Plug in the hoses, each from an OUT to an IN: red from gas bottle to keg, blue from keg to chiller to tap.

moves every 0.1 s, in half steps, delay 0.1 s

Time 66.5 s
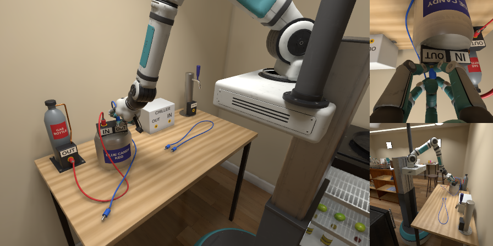C526 R436596447447568551421438501026t500481646i519495646m502523646r513483593l485512644e505459413

R519532502
R515530507t500496502i501497501
R509528508t500493503i502494503
R505528507t500491504i503491504
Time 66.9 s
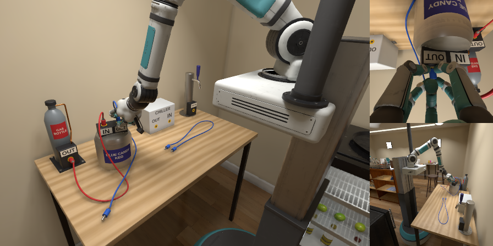C526 R436597447447568551422438500025t500484645i518497645m501524646r513483593l485513644e505459413

R505528504t500489505i505488504
R506528499t500487505i507486504
R509530502t500486506i510485505
R510530503
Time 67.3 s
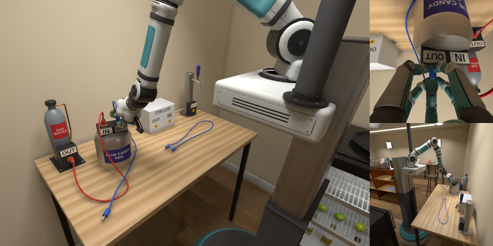C526 R436597447447568551421438501025t500482645i517495646m502523646r513483593l485511644e505459413

R512530504
R512532504
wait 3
R512536502
R511538499
R512538502t500498501i503499500
